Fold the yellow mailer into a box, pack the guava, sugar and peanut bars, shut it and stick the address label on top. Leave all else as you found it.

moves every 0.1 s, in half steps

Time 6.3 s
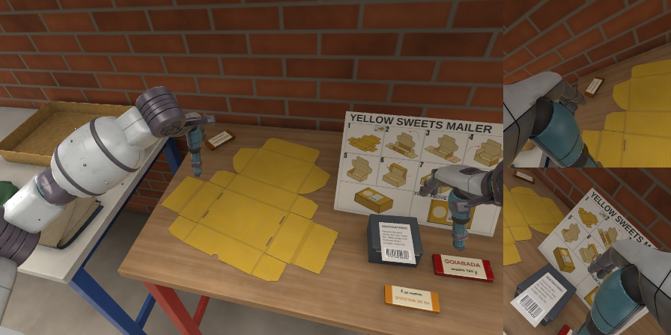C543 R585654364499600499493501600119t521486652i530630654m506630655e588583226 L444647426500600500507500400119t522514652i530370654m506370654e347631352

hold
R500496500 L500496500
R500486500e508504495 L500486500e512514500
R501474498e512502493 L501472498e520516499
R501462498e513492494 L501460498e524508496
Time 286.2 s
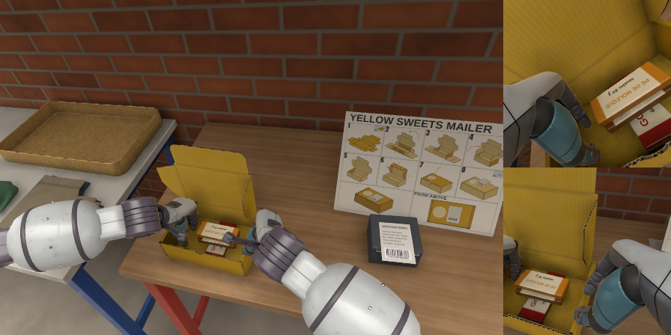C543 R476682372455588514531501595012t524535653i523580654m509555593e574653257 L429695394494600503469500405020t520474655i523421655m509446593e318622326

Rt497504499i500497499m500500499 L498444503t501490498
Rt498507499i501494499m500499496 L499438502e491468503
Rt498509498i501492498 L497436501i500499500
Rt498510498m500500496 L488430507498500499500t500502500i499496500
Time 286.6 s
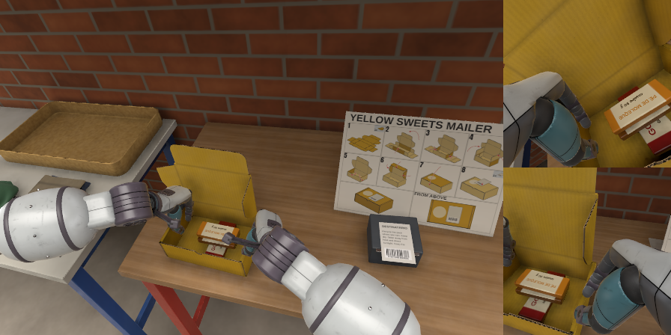C543 R476682371454588514531501595007t525537653i524573653m509554589e574653257 L429682394494600503469501405011t521465653i523420655m509446593e316617327

Rt496499501i499506502m500500503 L476426515499500494500
Rm500500503 L457438522496498483500t500502500
Rt495498501 L443462525494498472500
Rt494499500m500501501 L433480526494498465500e429466437
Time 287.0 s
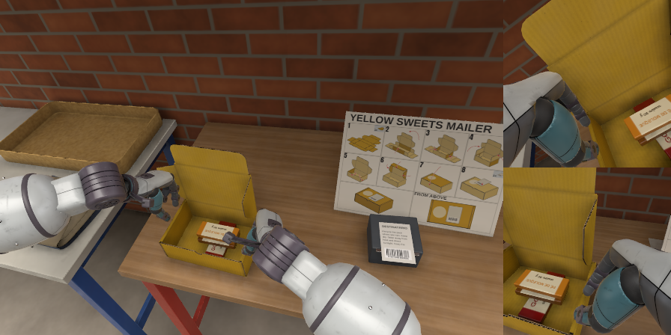C543 R476682372454588514531501595010t524536654i523579655m509554592e574653257 L420670397507600501470503405015t521467654i523417655m509446593e307611321

L429484528493496462500
Rt493499500i499503500 L429484533493496462500
L431488537495496463500
L436490544495496463500
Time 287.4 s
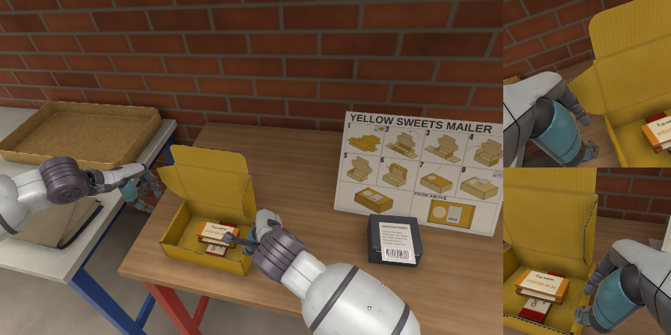C543 R476682372454588514531501595012t523536653i523581655m509555593e574653257 L408666403531595498474506404015t521467653i523417655m509446593e295605308

Rt493499499i500502500 L440492549495496463500
Rt492499499 L442490553496496462500
L445492552496496462500
L457494556495496463500
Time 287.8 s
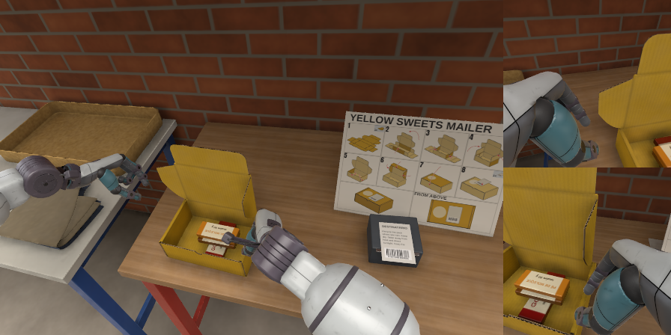C543 R476682372455588515532501595012t523535653i523581654m509555593e574653257 L397663413555584496478509403015t521467653i523417655m509446593e290603302

Rt491500500 L471498560495496463500
L488502566495496463500
Rt491500500i500501501 L503508569495496463500
Rt491500500 L515510569495496463500e537560531
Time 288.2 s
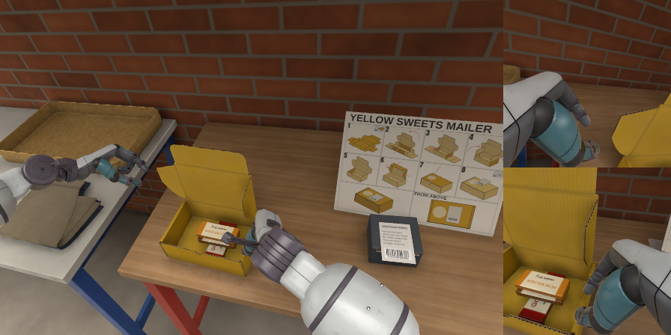C543 R475682372455588515532501595012t522536653i523581655m509555593e573653257 L396662425574567494483511402015t521467653i523417655m509446593e293609305

L521512563495496463500e542566532
Rt490500500 L538512548497496472500
L556516531499498480500
L568516513499498490500
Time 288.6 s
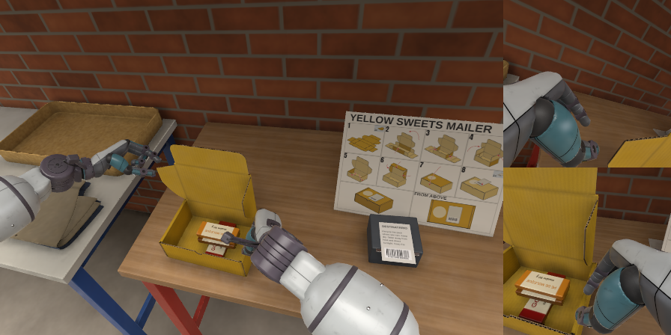C543 R475682372455588515532501595012t522536653i523581655m509555593e574653257 L405663434585553494486511402015t521467653i523417655m509446593e302621312

L563518498
L543510497
Ri499501500 L517506499500500500500
hold
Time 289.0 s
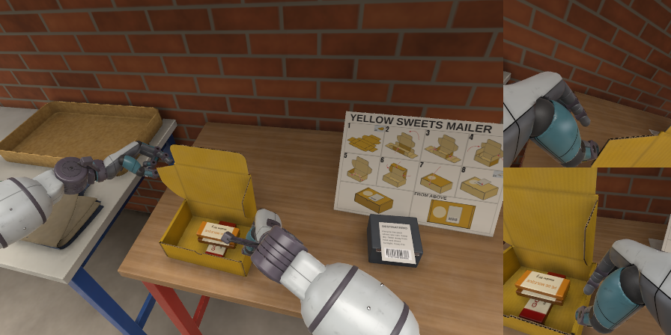C543 R475682372454588514532501595012t522536653i523581655m509555593e573653257 L412664433585552494487511402015t521467653i523417655m509446593e305623314

Rt490499499
L500506504
Ri499500500
L499504502t500502500i500498500
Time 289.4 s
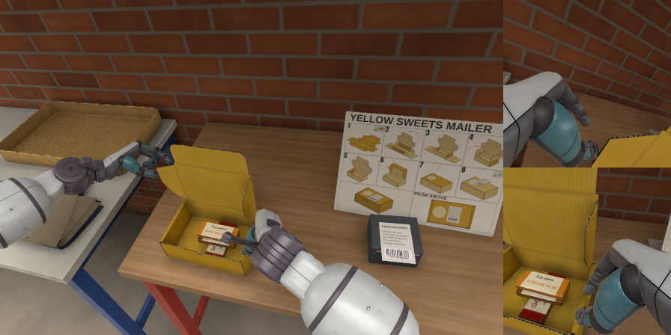C543 R475682372455588515532501595012t522535653i523581655m509555593e573653257 L412664433585552494486511402015t521467653i523417655m509446593e305624314

L495502492498500499500t500505500i499495500
Rt490500500 L492500483t500508500i499492500
L491502470t500507500
Ri499500500 L495504463t501506500
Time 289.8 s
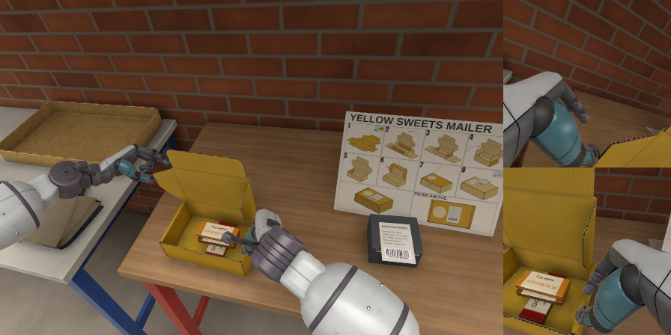C543 R475682372454588515532501595012t522536653i523581655m509555593e573653257 L410664429585552494487511402025t521473653i522410655m509446593e302622311

L502506461497502501500t501505500e477482480
L511508462496504500500e484482487
Rt490499499 L518508464494508501500
Ri500499500 L527510470493510503500t502504500
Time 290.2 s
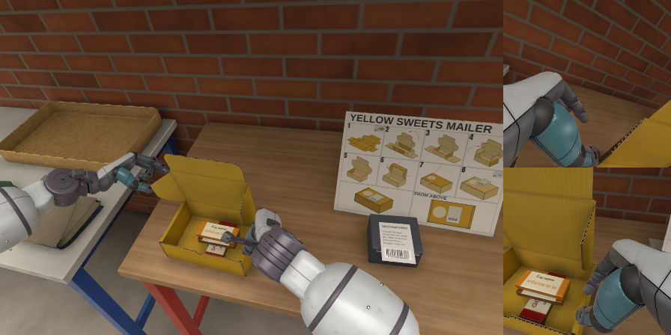C543 R475682372454588514531501595012t521536653i523581655m509555593e573653257 L412665419585552490483508402028t520475653i522409655m509446593e298619308

L537506476492514502500
L545506486489516502500
L550504497488518504500
L547502502491516503500t501501500i500501499
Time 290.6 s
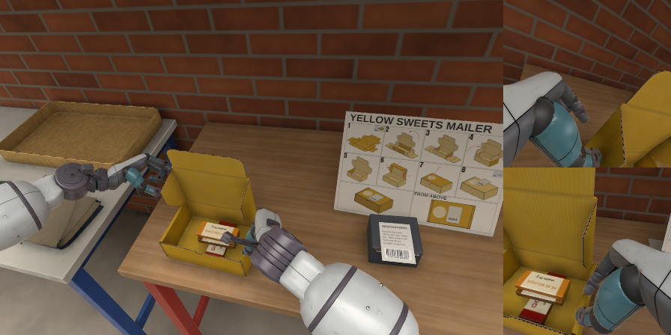C543 R475682372455588515532501595012t521536653i523580655m509555593e573653257 L419665416582552478473502404030t521478653i522409655m509446593e302620312

L539502499t501496500i501505499m500500499
Ri500500499 L528502497t501491500i501508499m500501496
L526500493t501487499i501511499
L524500496t501483497i502516497m500500496
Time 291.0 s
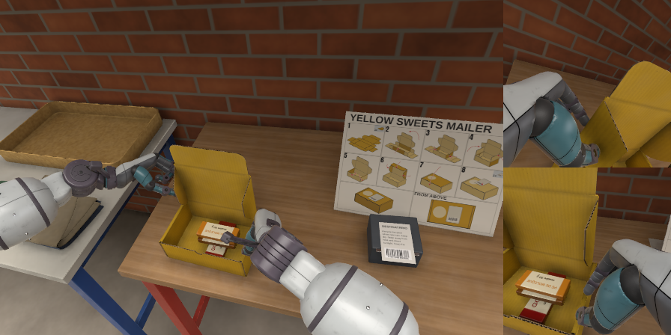C543 R475682372454588514532501595011t521536653i523580654m509555593e573653257 L426664414581553474469500405016t521469652i523419654m509446589e304620315

Rt490499499 L519504500t503476494i504523493m500500496
Ri500501501 L513504501t502480495i503519494m500500496
L509504501t502484495i502515495m500500496
L509502501t502489496i502511496m500500496
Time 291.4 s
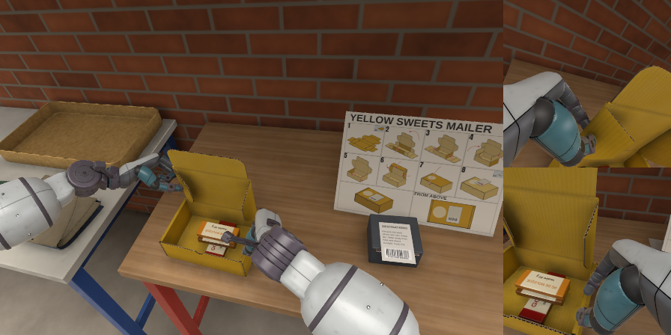C543 R475682372455588514532501595012t521535653i523579655m509555593e573653257 L428664414581553474470500405000t522456650i525431651m509446584e305620315

L511504502t502485495i503515495m500500496
L512504500t501485495m500500497
L512506500t501484495i502514495m500499498
Rt491500500 L510504499t501484495i502514495m500499498e501494506
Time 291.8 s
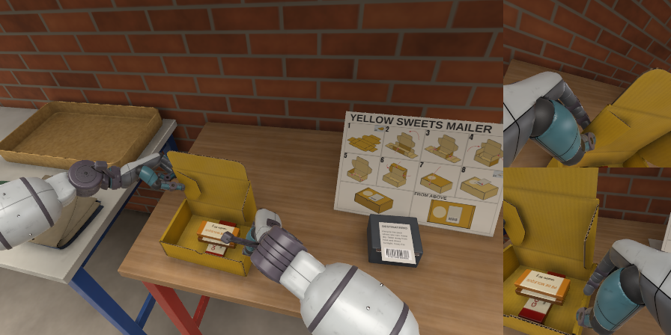C543 R475682372455588515532500595012t521535653i523580655m509555593e573653257 L429664413581553475470500405000t522453649i526434650m509446580e305620316

L510506499m500498498
Ri500502500 L511506498t502484495i503516495
Lt502483494i502516494
L510508499t502482494i502517493
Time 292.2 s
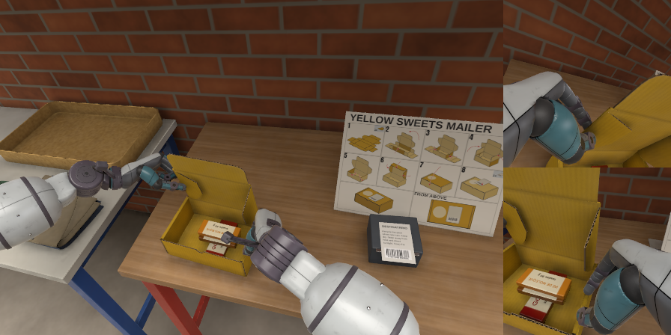C543 R476682372455588514532501595011t520536653i523580654m509555593e574653257 L430664413581553475470500405000t522453650i527435652m509444578e305619316

L509508501t502481493i501518492
Rt493499500 L509508504
Ri500502501 L510506507
L510506507
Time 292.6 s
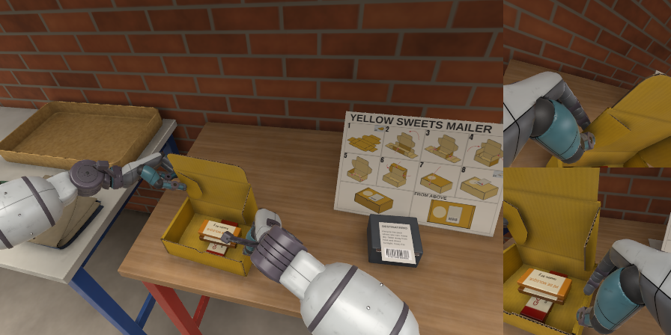C543 R475682372455588514532501595011t520536653i523580654m509555593e574653257 L430664414581552475470500405000t521453650i525434652m509444578e306620316

Rt493499500 L510508507
L508508505
Rt494499500
Ri499502501
L509506501
Rt495499500i499503501 L510506499
